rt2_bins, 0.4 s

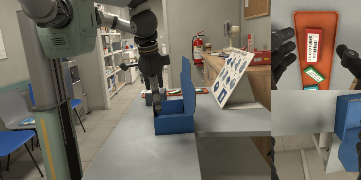R 455 -336 205, 5 27 -96, -13 96 26, 126, tips 0 -75 145, 23 73 147, 0 74 146, -23 74 147. L 329 435 115, 0 0 -100, 2 100 0, 64, tips 0 42 145, 23 -39 146, 0 -40 147, -23 -39 147. Base. Camera 523 -1057 393, -18 96 -22, 98 16 -10

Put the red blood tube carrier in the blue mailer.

0 129 128 128 128 128 128 0 128 128 128 128 128 128 128 128 128 128 128 128 160 125 92 130 127 130 144 128 125 128 128 131 128 128 131 128 128 131 128 128 128 128
